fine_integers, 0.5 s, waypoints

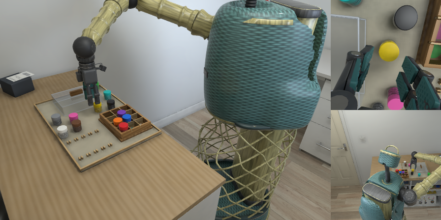R 710 2 83, 1 0 -100, -37 93 0, 51. Base. Camera 494 992 623, -10 -84 -53, -99 11 2
71027,213,8335,-5979,30769,-51,5144,0,0,0

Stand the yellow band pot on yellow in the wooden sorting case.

70927,321,6215,-5971,30769,-51,5144,0,1,0
